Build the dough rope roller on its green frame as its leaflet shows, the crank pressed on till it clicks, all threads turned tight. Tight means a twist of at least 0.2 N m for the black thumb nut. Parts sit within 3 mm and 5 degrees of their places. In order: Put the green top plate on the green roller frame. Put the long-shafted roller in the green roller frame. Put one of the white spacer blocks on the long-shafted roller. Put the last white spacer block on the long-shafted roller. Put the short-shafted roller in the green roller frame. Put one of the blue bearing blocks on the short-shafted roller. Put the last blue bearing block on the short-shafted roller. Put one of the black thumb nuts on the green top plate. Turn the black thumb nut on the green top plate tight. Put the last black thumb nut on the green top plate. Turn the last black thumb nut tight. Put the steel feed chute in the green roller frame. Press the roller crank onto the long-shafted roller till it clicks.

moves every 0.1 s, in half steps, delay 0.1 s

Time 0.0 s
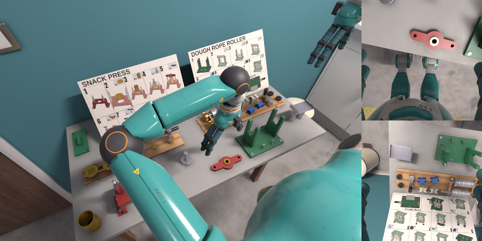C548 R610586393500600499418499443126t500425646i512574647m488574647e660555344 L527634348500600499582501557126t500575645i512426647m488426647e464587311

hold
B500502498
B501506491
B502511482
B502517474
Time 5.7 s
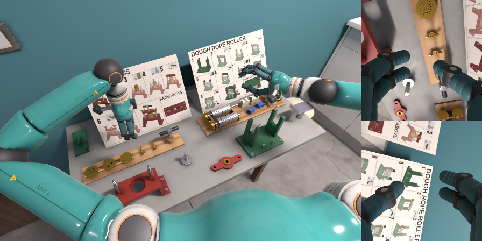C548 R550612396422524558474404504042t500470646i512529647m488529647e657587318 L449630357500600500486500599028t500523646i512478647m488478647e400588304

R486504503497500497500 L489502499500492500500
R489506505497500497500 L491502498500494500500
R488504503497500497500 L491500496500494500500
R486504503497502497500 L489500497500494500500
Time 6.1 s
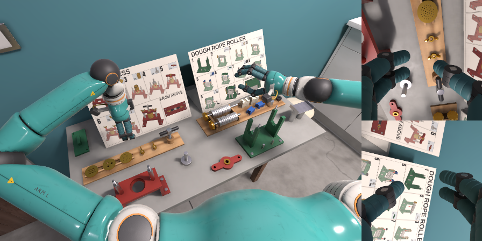C548 R548613396423527558471404506042t500470646i512529647m488529647e655586321 L447631357500600500480500598028t500523646i512478647m488478647e399588302

R479504507495502495500 L483502496500488500500
R439516520482508478500 L454504491500468500500
R399528532468514457500e386434603 L424506484500448500500
R386528531460522448500e355436609 L409510484500440500500
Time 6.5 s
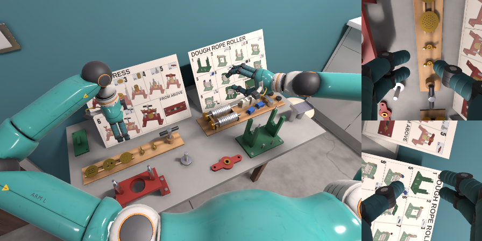C548 R538616400429542557460410517043t500469646i512529647m488529647e648581329 L440631355500600500463500593028t500523646i512478647m488478647e397588298

R399520526456532447500e335452598 L412510487500440500500
R414510520455540452500e324464578 L417510490500442500500
R428508510451546461500 L418512496500442500500
R439506503453552469500 L420514502500442500500
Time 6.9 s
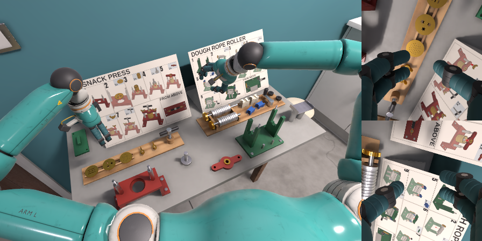C548 R518621405466581548442441556043t500469646i512529647m488529647e614570351 L421633353500600500426500567028t500523646i512478647m488478647e394589285

R450506498453554477500 L422516510500444500500
R459512494450554484500 L422520520500444500500
R467518492451554488500 L424524528500442500500
R476518494457548492500 L424528540500440502500
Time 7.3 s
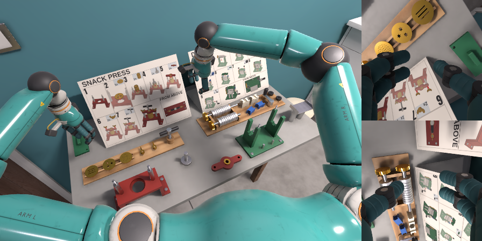C548 R508623404495598521465478591043t500469646i512529647m488529647e581570356 L403637356501600500404501529028t500523646i512478647m488478647e393590282

R484518494464540495500 L419532554500436502500
R493512498479524497500 L419536562500434500500
R498504500494510500500 L422540565500436500500e514512571
L433548562500450502500
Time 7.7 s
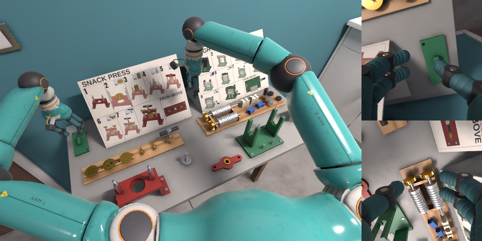C548 R505627402500600500489500599043t500469646i512529647m488529647e564577357 L385645367501600499402501480028t500523646i512478647m488478647e394593292

L447554559502464501500
L463562549500480502500
L479558538500494502500
L491538523
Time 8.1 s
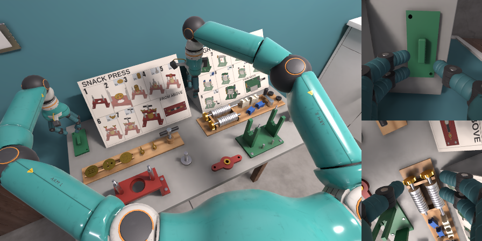C548 R505626402500600500489500599043t500469646i512529647m488529647e564577357 L375657379501600499409500458028t500523646i512478647m488478647e398598307

R502500500 L498514509
hold
hold
hold
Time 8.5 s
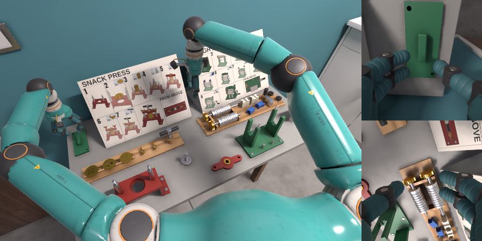C548 R506626402500600500489500599043t500469646i512529647m488529647e565577357 L374661381500600500409500458028t500523646i512478647m488478647e399600310

hold
L501520496502498500500
L502542491502496500500
L500550494500496500500
L500546498
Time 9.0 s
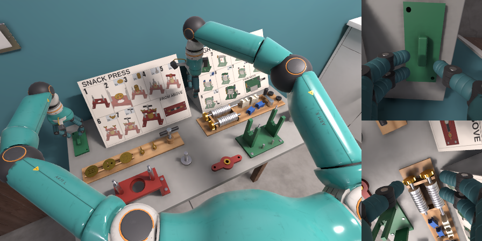C548 R506626402500600500489500599043t500469646i512529647m488529647e565577357 L375665380500600500410500457028t500523646i512478647m488478647e398601309

L502540500
L500530500
L500516500
L500506500
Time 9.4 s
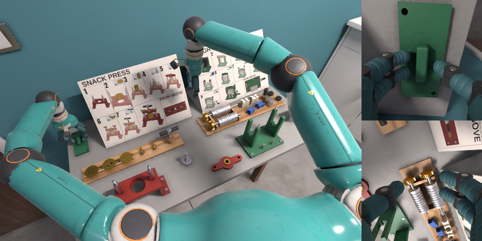C548 R506626402500600500489500599043t500469646i512529647m488529647e565577357 L375674379500600500410500456028t500523646i512478647m488478647e398604309

hold
hold
Lt500496500i500505500m500505500
Lt500495500
Lt500495500i500506500m500506500
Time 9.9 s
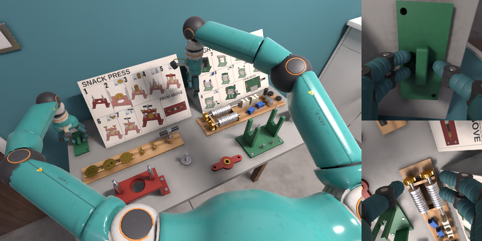C548 R506626402500600500489500599043t500469646i512529647m488529647e565577357 L375675379500600500410500456025t500521646i512480647m488480647e398605309

Lt500495500i500506500m500506500
Lt500495500i500506500m500506500
Lt500495500i500506500m500506500
Lt500495500i500503500m500506500
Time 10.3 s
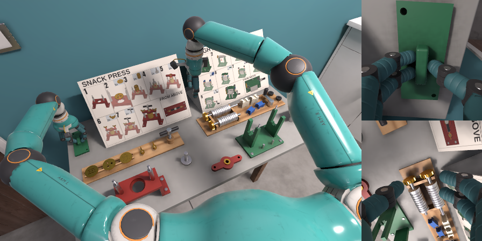C548 R506626402500600500489500599043t500469646i512529647m488529647e565577357 L375674380500600500410500456012t500515646i512486647m488486647e398605309

Lt500495498i500505498m500505498
Lt500486493i500512495m500512495
Lt500477487i500519491m500519490
L500496500t500475486i500520490m500520490
L501468498t500475486i500521490m500521490
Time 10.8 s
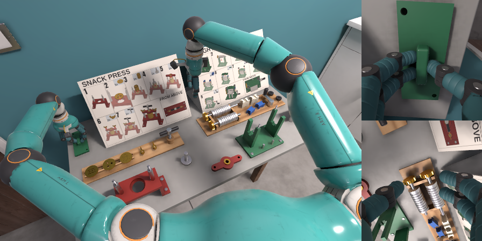C548 R506626402500600500489500599043t500469646i512529647m488529647e565577357 L375675379500600500410500456008t500513645i512488647m488488647e398605309

L504436493500502500500
L516422475500514500500
L529422453500526502500
L540430432500536502500
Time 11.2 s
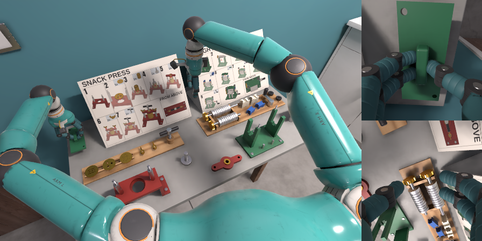C548 R506626402500600500489500599043t500469646i512529647m488529647e565577357 L376664377500600500408500460008t500513645i512488647m488488647e397600305

L550440421500542500500
L561446424500550500500
L570446437500558500500
L583446452500568498500
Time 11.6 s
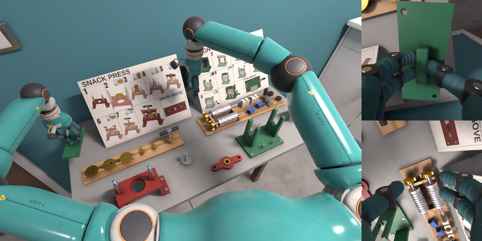C548 R506626402500600500489500599043t500469646i512529647m488529647e565577357 L386650362499600501400499491008t500513645i512488647m488488647e393593286

L591448467498574499500
L597452483498578500500
L602456497500578500500
L605462506500576498500
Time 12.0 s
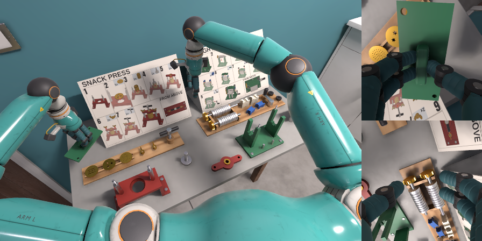C548 R506626402500600500489500599043t500469646i512529647m488529647e565577357 L405639354499600501410499543008t500513645i512488647m488488647e393590280

L606468512500572498500e509492549
L605476516500564500500
L608482518500560500500
L609488522500556500500
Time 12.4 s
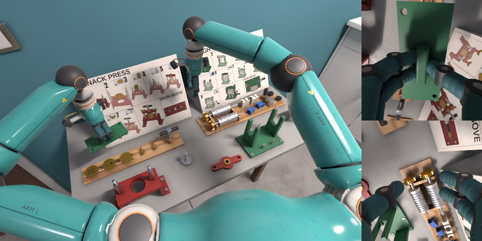C548 R506626402500600500489500599043t500469646i512529647m488529647e565577357 L429632356500600501445499583008t500513645i512488647m488488647e395589290

L605490525500552498500
R500500500 L590492520500544498500e527494565
L568494516502534500500e525490547
L537496507502518500500
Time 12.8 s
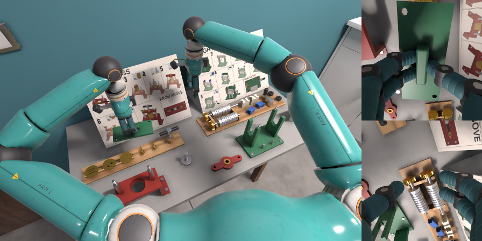C548 R506626402500600500489500599043t500469646i512529647m488529647e565577357 L451630361501600501481500598008t500513645i512488647m488488647e401588307

L511498501
L500498500
hold
hold
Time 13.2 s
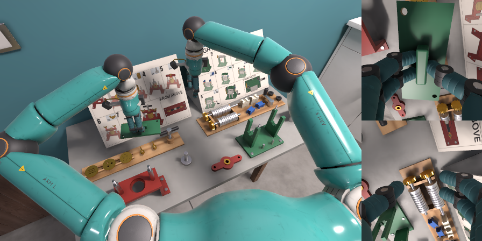C548 R506626402500600500489500599043t500469646i512529647m488529647e565577357 L456630362501600501489499599008t500513645i512488647m488488647e403587310

B500498501
B501494503
B501490506
B501486508
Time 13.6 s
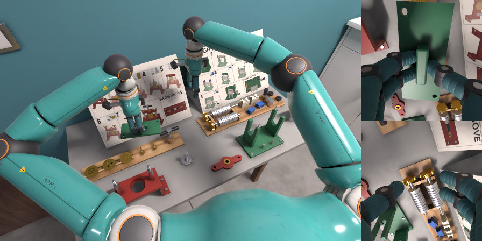C548 R506626402500600500488500599043t500469646i512529647m488529647e565577357 L456630361502600501488499599008t500513645i512488647m488488647e403587310

B502483509
B502480511
B503476514
B503473515
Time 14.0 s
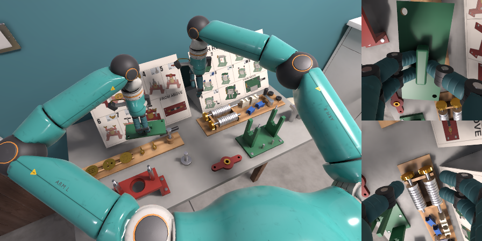C548 R509626403500600500485500599043t500469646i512529647m488529647e569577360 L461630361502600501485499599008t500513645i512488647m488488647e409587307

B503471517
B504469518
B504466519
B504464520
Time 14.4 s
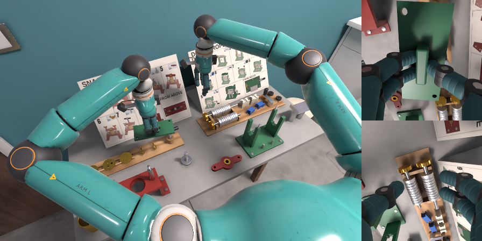C548 R515626405500600501480500598043t500469646i512529647m488529647e577577364 L469630360502600502480499598008t500513645i512488647m488488647e419587304

B504464521
B504463521
B505462521
B505462521
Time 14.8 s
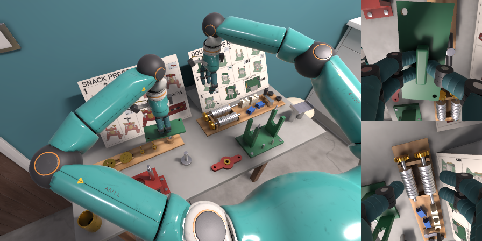C548 R521626408500600500474500597043t500469646i512529647m488529647e585577371 L478630360501600502474499597008t500513645i512488647m488488647e432587301

B504463521
B504464521
B504464521
B504466519
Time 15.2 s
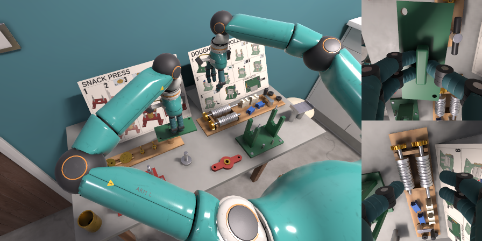C548 R528626411500600500468500595043t500469646i512529647m488529647e594577378 L488630360501600502468499595008t500513645i512488647m488488647e445587298

B504468518
B504470517
B503473516
B502476514
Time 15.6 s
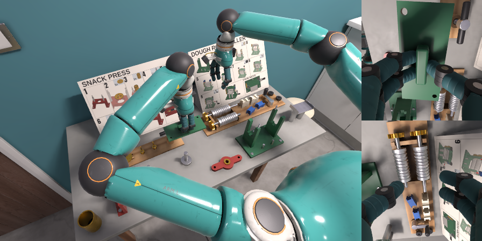C548 R533626414500600500463500593043t500469646i512529647m488529647e601577385 L496630361501600502462499593008t500513645i512488647m488488647e457587297

B502478512
B502482510
Lt500476487m500521489 B502486508
B501490506
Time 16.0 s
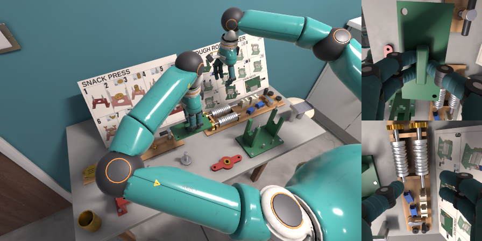C548 R536626416500600500459500591043t500469646i512529647m488529647e606577390 L501630362501600502459499591008t500513645i512488647m488488647e465587296

B501493504
hold
hold
hold
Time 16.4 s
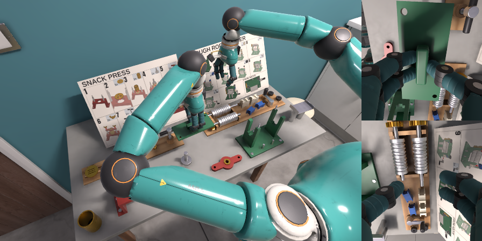C548 R537626416500600500458500591043t500469646i512529647m488529647e607577392 L502630362501600502458499591008t500513645i512488647m488488647e468587296

hold
hold
hold
R499528502495500497500
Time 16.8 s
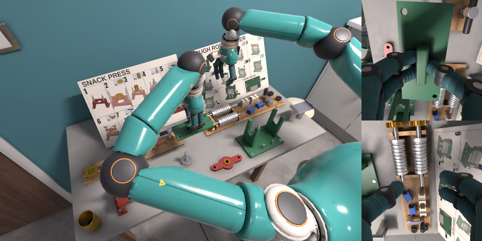C548 R537626416500600500458500591043t500469646i512529647m488529647e607577392 L502630362501600502458499591008t500513645i512488647m488488647e468587296

R497556505491500496500
R496574509486500495500
R494578510486500493500
R494582510486500493500
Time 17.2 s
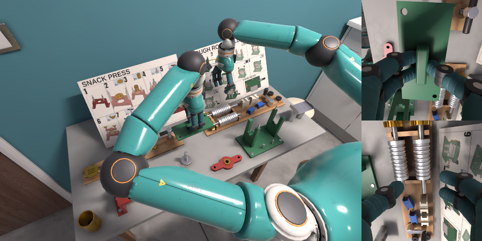C548 R536639417503600492459508591043t500469646i512529647m488529647e604584393 L502630362501600502458499591008t500513645i512488647m488488647e468587296

R496580507486500493500
R498572507488500495500
R496558507491500496500
R497534505495500497500
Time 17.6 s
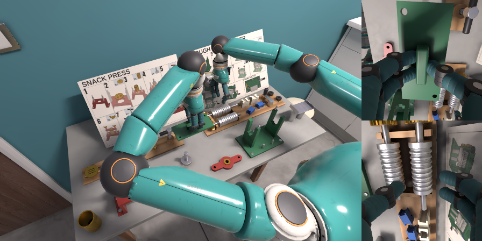C548 R536655419508598483459519589043t500469646i512529647m488529647e597598391 L502630362501600502458499591008t500513645i512488647m488488647e468587296

hold
R500500500500500500500
hold
hold
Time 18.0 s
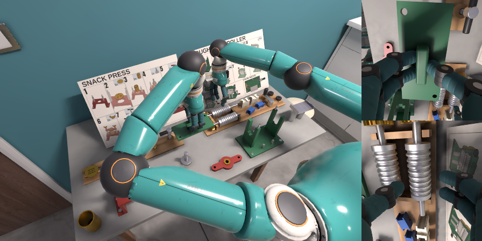C548 R535658419508598481459521589043t500469646i512529647m488529647e592603388 L502630362501600502458499591008t500513645i512488647m488488647e468587296

R505520497500498500500
R510540491
R510548489e532502529
R505544488
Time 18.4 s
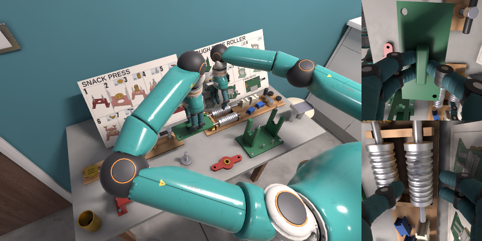C548 R537664418509598481458521588043t500469646i512529647m488529647e596604392 L502630362501600502458499591008t500513645i512488647m488488647e468587296

R504538491
R502532493500500500500
R501518498
hold
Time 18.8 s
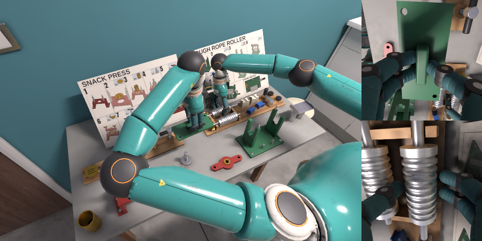C548 R537672416509598481459521589043t500469646i512529647m488529647e599605395 L502630362501600502458499591008t500513645i512488647m488488647e468587296

hold
Rt500504500i500496500m500496500
Rt500505500i500495500m500495500
Rt500505500i500495500m500495500
Rt500500499i500495500m500495500
Rt500499500i500498500m500495500
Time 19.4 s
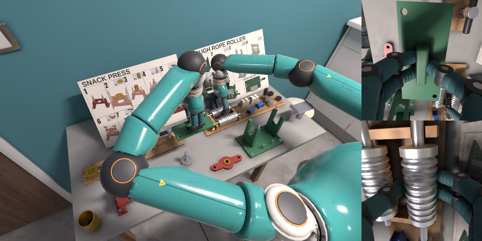C548 R537672416509598481458521589036t500471646i512525647m488525647e599606395 L502630362501600502458499591008t500513645i512488647m488488647e468587296

R500500500t500513496i500491497m500491497
Rt500527490i500482494m500483494
Rt500536483i500475490m500475490
R500494500502500500500t500534484
R500468500504500501500i500474490m500474490
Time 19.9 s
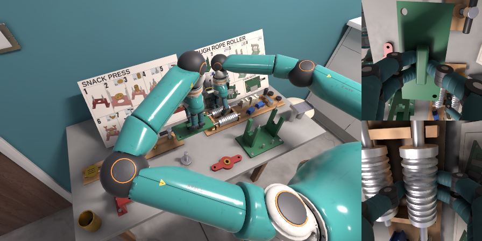C548 R538672416509598481458521589032t500474645i512524646m488523646e599606395 L502630362501600502458499591008t500513645i512488647m488488647e468587296

R500438498507500504500
R503416497510500506500
R507406494512500505500e531428507
R512404489512500507500e537426507
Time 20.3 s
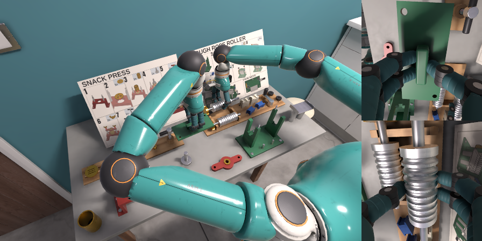C548 R538659416506599487458514590032t500475645i512524646m488523646e603598396 L502630362501600502458499591008t500513645i512488647m488488647e468587296

R518406481512500507500e543426506
R530416472510500506500e553434507
R540416463510500506500e561432505
R556436451507500504500e572440506
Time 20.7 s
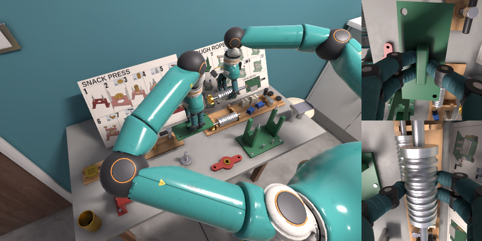C548 R542639411501600497457504590032t500475645i512524646m488523646e613582398 L502630362501600502458499591008t500513645i512488647m488488647e468587296

R566452442505500503500e578446505
R574470434
R577484431
R579494430498500500500
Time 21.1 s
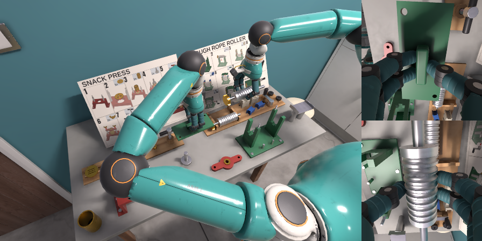C548 R557631398499600501457499590032t500475645i512524646m488523646e630570399 L502630362501600502458499591008t500513645i512488647m488488647e468587296

R579498428e570478499
R574508434e559482495
R562518445e547492498
R535530468e524504504
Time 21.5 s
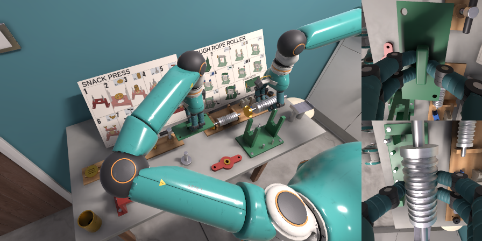C548 R573632383499600500457499590032t500475645i512524646m488523646e646566399 L502630362501600502458499591008t500513645i512488647m488488647e468587296

R514534488e504510507
R501524498e497508505 Lt500477488
hold
hold
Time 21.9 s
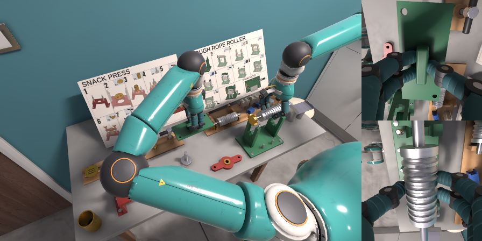C548 R576638380499600500457500590032t500475645i512524646m488523646e649567399 L502630362501600502458499591008t500513645i512488647m488488646e468587296

hold
R500506500
R500516500499502502500
R500526500
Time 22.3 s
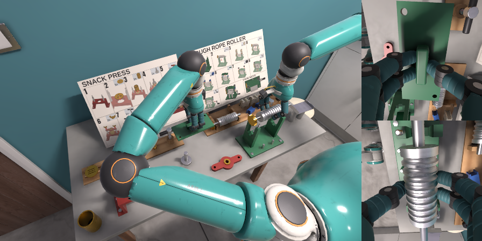C548 R576639380499600500458500591032t500475645i512524646m488523646e648567400 L502630362501600502458499591008t500513645i512488647m488488646e468587296

R500532500
R500540498
R500542498
R500542500
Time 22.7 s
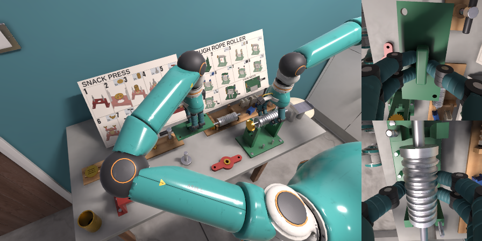C548 R576647380498600499458500591032t500475645i512524646m488523646e647570402 L502630362501600502458499591008t500513645i512488647m488488646e468588296

R502542500
R502542500e489516507
R500540500e489512505
R500532500
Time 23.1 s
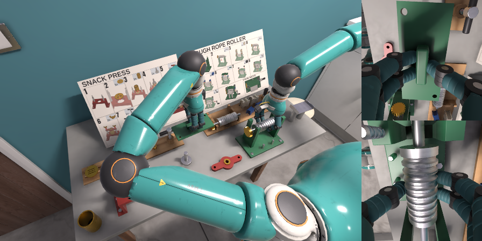C548 R576657380498600499458500591032t500475645i512524646m488523646e645575404 L502630362501600502458499591008t500513645i512488647m488488646e468587296

R500522500
hold
R500500500t500532486m500474489
hold
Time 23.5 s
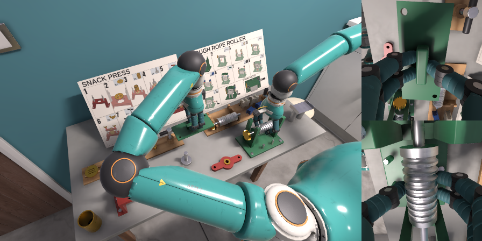C548 R576661380498600499458500591032t500475645i512524646m488523646e644577405 L502630362501600502458499591008t500513645i512488647m488488646e468587296

hold
R500500498t500517495i500486496m500486496
Rt500501500i500499500m500500501
Rt500499500i500501500m500501500
Rt500497500i500503500m500502500
Rt500497499i500503499m500503499
Rt500497500
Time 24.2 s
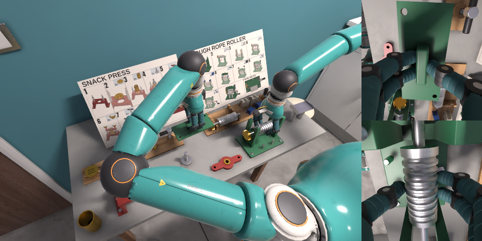C548 R576661380498600499458500591037t500472645i512527647m488526647e644577405 L502630362501600502458499591008t500513645i512488647m488488646e468587296

Rt500499500i500502500
Ri500502500m500503500
R500484500
R500456500t500499500
R502432501
